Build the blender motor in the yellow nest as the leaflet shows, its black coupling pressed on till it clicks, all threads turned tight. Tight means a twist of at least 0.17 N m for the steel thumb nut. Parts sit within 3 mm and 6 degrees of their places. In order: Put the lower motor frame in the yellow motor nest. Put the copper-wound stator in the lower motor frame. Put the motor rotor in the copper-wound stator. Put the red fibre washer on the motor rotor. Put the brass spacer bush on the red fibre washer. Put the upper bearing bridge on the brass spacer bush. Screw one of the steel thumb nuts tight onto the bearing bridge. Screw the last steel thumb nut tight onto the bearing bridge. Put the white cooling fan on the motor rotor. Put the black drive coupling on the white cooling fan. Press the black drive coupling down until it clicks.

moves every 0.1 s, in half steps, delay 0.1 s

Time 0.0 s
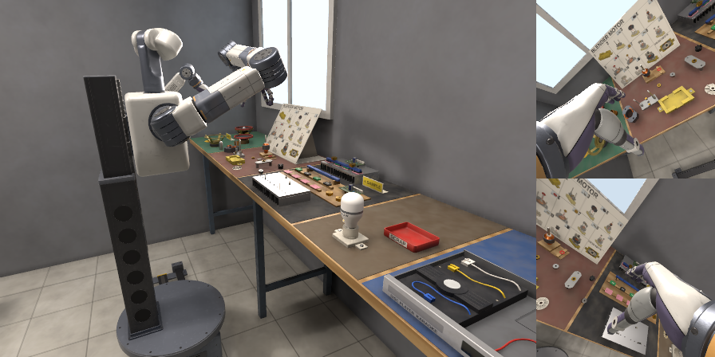C519 R485530588500600500591500541096t515488623i521606624m504606625r487607622l472604602e499497504 L423544670500600501408500460096t515512623i521394624m504394625r487393622l472396602e339550663

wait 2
R500496500
R500492500e500492500 Le497498497
R500488500e500486500 L500502500
R500484500e500482500 Le492494493
R500482500e500482500 Le491494492
R500476500e500478500 Le491490492
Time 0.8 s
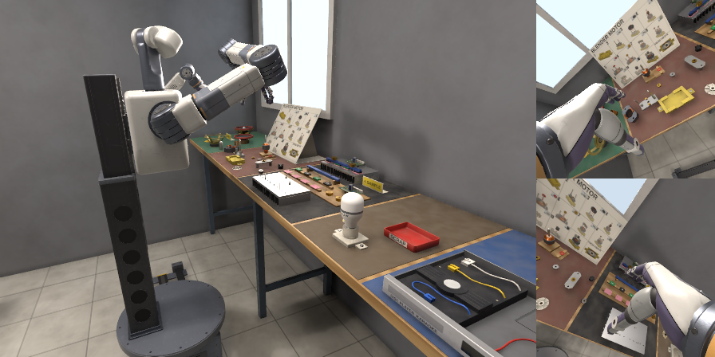C519 R485528588500600500591500541096t515488623i521606624m504606625r487607622l472604602e499495504 L423544670500600501408500460096t515512623i521394624m504394625r487393622l472396602e338549662

R500474500e500472500 Le489488491
R500470500e500468500 Le489488488
R500466500e500466500 Le488486487
R500464500e502464501 Le486484485
R500462500e500462500 Le485482484
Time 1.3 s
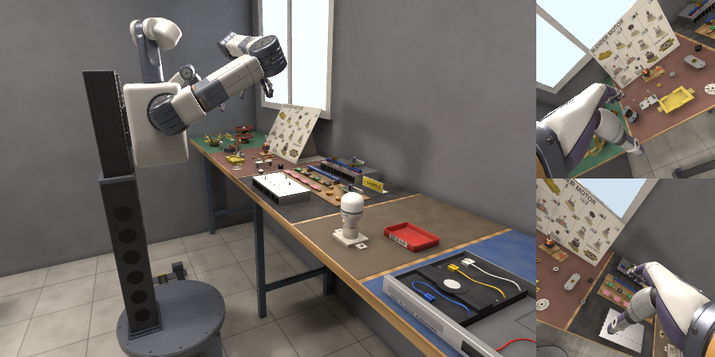C519 R485521588500600500591500541096t515488623i521606624m504606625r487607622l472604602e499488504 L423544670500600501408500460096t515512623i521394624m504394625r487393622l472396602e336546660

R500458500e500458500 Le485480484
R500456500e500456500 Le485480481
R500454500e500454500 L500502500e483476480
R500452500e500452500 Le483474480
R500452500e500454500 Le483474480
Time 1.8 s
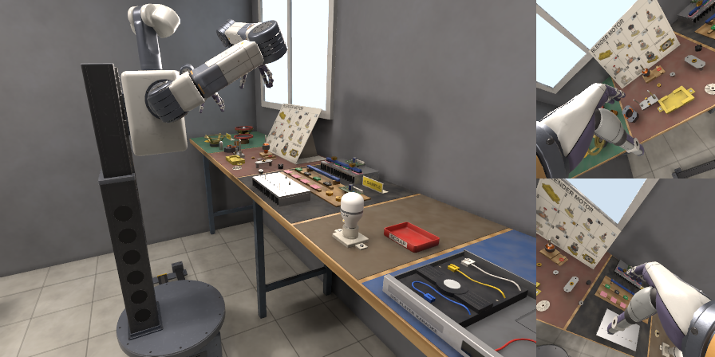C519 R485510588500600500591500541096t515488623i521606624m504606625r487607622l472604602e499477504 L423544670500600501408500460096t515512623i521394624m504394625r487393622l472396602e332541656

R500450500e500452500 Le486474480
R500450500e500450500 Le486472480
R500448500e500448500 Le486468480
R500448500e500448500 Le484466478
R500450500e500450500 Le484466478
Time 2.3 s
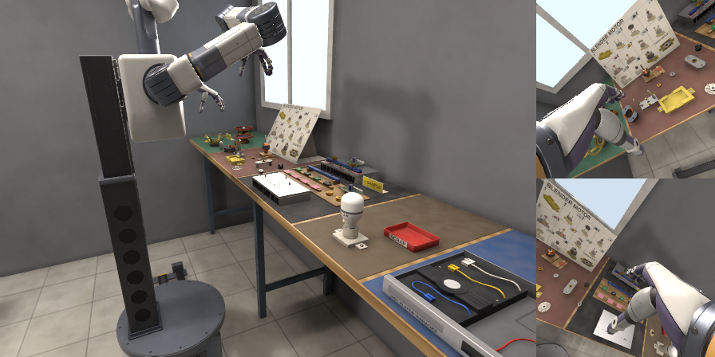C519 R485498588500600500591500541096t515488623i521606624m504606625r487607622l472604602e499466504 L423544670500600501408500460096t515512623i521394624m504394625r487393622l472396602e329534651

R500450500e500450500 Le486466480
R500450500e500452500 Le487464481
R500452500e500452500 Le487464481
R500454500e500452500 Le489464482
R500456500e500452500 Le489464482
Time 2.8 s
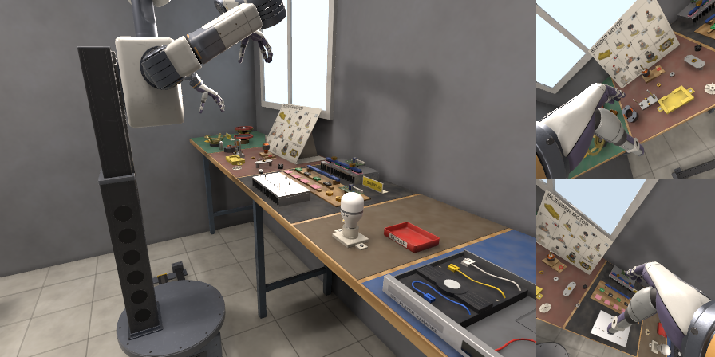C519 R485486588500600500591500541096t515488623i521606624m504606625r487607622l472604602e499453504 L423544670500600501408500460096t515512623i521394624m504394625r487393622l472396602e325525646

R500458500e500454500 Le490462484
R500460500e502458501 Le492462485
R500462500e500460500 Le492466488
R500466500e500464500 Le494472489
R500470500e500468500 Le495476490
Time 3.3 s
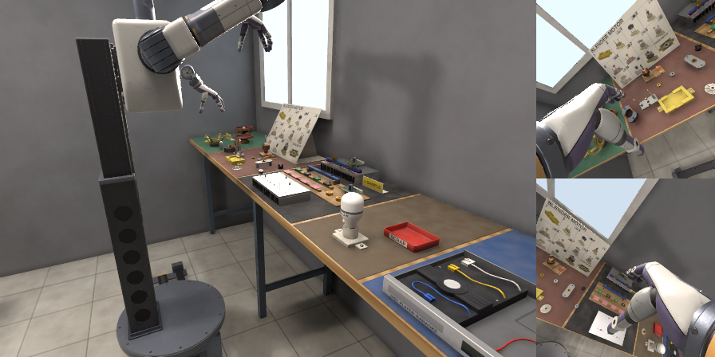C519 R485476588500600500591500541096t515488623i521606624m504606625r487607622l472604602e499443504 L423544670500600501408500460096t515512623i521394624m504394625r487393622l472396602e323516643

R500472500e500472500 L499498502e497478492
R500474500e500476500 Le497480495
R500478500e500480500 Le497484495
R500482500e500484500
R500488500e500488500
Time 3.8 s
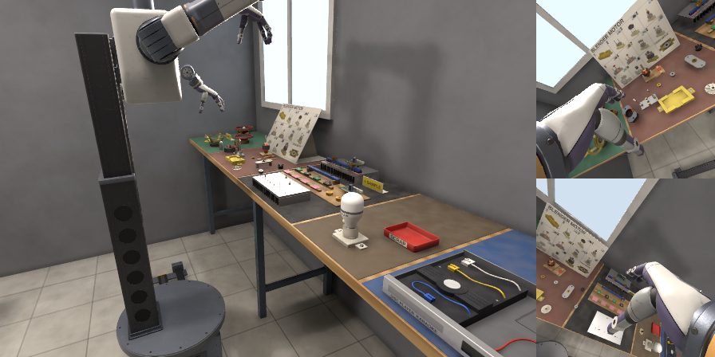C519 R485469588500600500591500541096t515488623i521606624m504606625r487607622l472604602e499436504 L423544671500600501408500460096t515512623i521394624m504394625r487393622l472396602e322511641

R500492500e500492500
hold
hold
hold
hold
Li498500500m500513500r500505501
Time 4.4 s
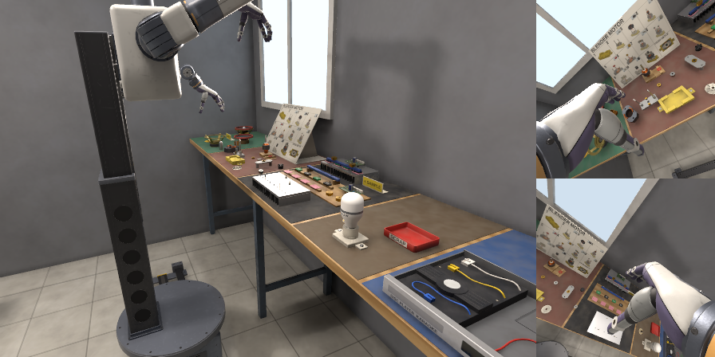C519 R485467588500600500591500541096t515488623i521606624m504606625r487607622l472604602e499434504 L423544671500600501408500460096t515512623i521394624m504394625r487393622l472396602e322510641

Li496500500m500539491r500528499l501515506
Li495500500m501556468r501560478l505546502
Lm502545454r502557452l507562477
Li498500500m502521461r505531448l506545453
Ll503516461
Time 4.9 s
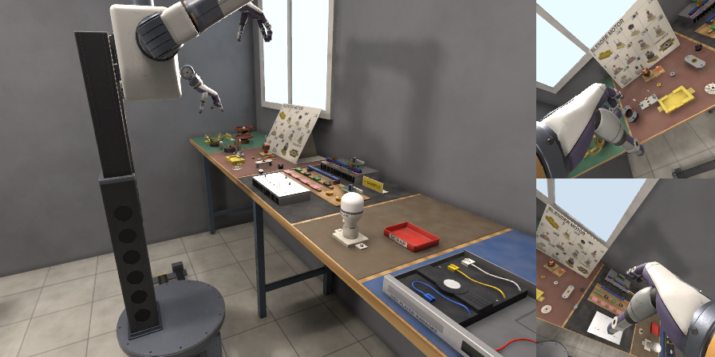C519 R485467588500600500591500541096t515488623i521606624m504606625r487607622l472604602e499434504 L423544671500600501408500460073t515512623i516396624m505452594r489453598l475445602e322510641

Ll500500480
Ll501500496
L503506500498494499500l501500497
L509520502494480498500
L514534505491466495500
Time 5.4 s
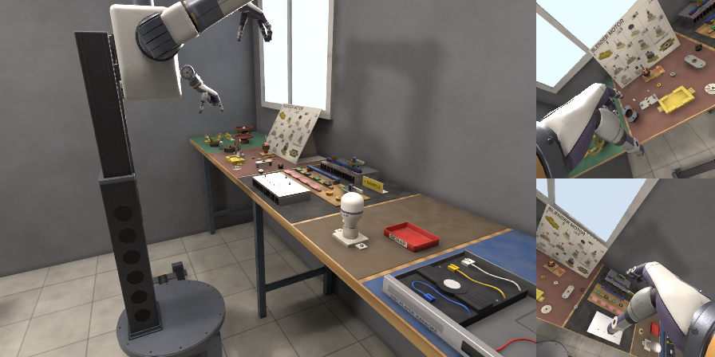C519 R485467588500600500591500541096t515488623i521606624m504606625r487607622l472604602e499434504 L423544671500600501409501459072t515512623i515394624m506457575r490459566l479462562e322510640

L518540507490460494500
L518542507488460492500
L518542507488460492500
L516542506489460491500
L516542506491458489500
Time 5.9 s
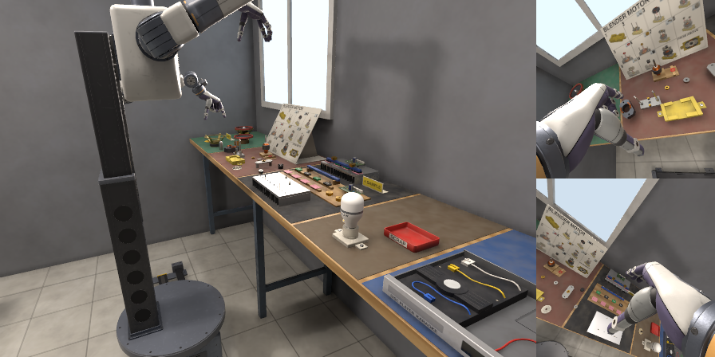C519 R485467588500600500591500541096t515488623i521606624m504606625r487607622l472604602e499434504 L427553672507599492425500433072t515512623i515394624m506457575r490459566l479461560e326517639

L516540506492460491500
L516540506494460489500
L517542505494460489500
L516542503495460488500
L516542503495460488500
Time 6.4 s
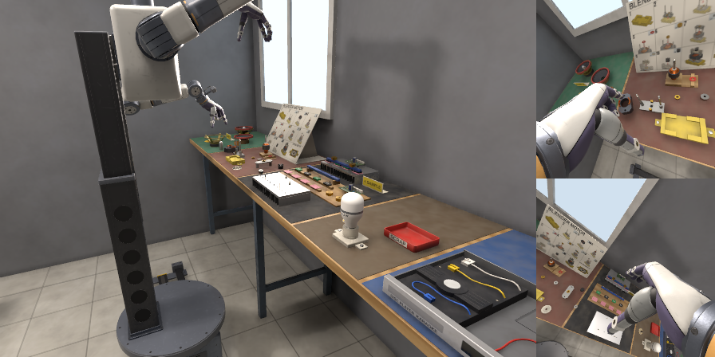C519 R485467588500600500591500541096t515488623i521606624m504606625r487607622l472604602e499434504 L432563673519598490452500412072t515512623i515394624m506457575r490459566l479461560e332530632

L516542503495460488500
L516542503498460487500
L516542503498460487500e540550448
L517542502498460487500e543546445
L517542505499460486500e547544443
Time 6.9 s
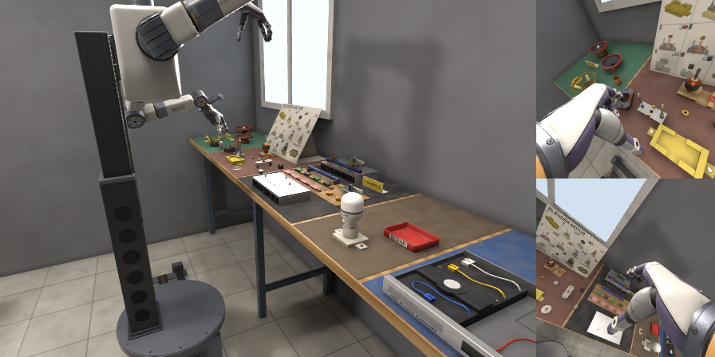C519 R485467588500600500591500541096t515488623i521606624m504606625r487607622l472604602e499434504 L436573674532594495485500401072t515512623i515394624m506457575r490459566l479461560e341543619

L519542503501460487500e552544437
L517544502502460489500e555540437
L517542502503458487500e558534439
L519542503503458487500e558530442
L521542503503462487500e547520464
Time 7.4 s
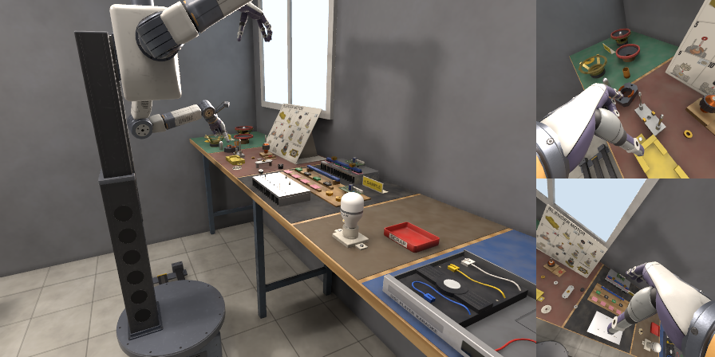C519 R485467588500600500591500541096t515488623i521606624m504606625r487607622l472604602e499434504 L441584676542590508518500402072t515512623i515394624m506457575r490459566l479461560e353553605

L520542504504472490500e532510494
L516534506502482494500e515502510
L509520505501490498500e508500512
Le503500505
hold
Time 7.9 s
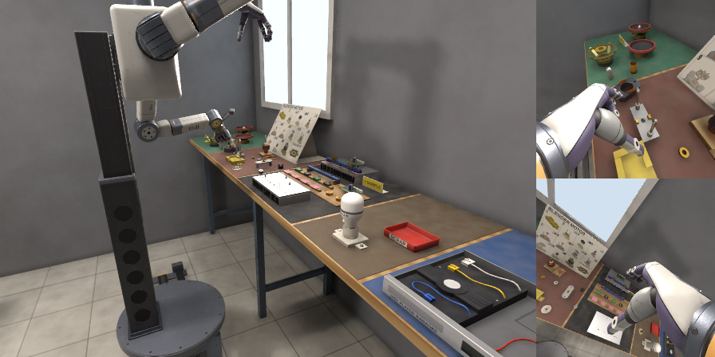C519 R485467588500600500591500541096t515488623i521606624m504606625r487607622l472604602e499434504 L445592677546587519539500408072t515512623i515394624m506457575r490459566l479461560e361556602

hold
hold
hold
L506512505
L515526508
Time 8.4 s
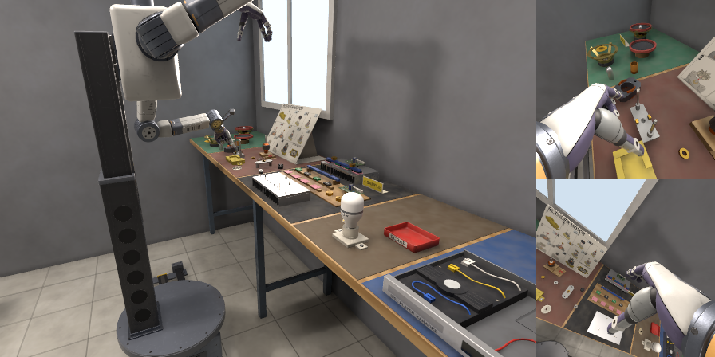C519 R485467588500600500591500541096t515488623i521606624m504606625r487607622l472604602e499434504 L445592677546587520540500408072t515512623i515394624m506457575r490459566l479461560e361556602

L522536511501502498500
L525540511
L522540511
L519538509
L516530506
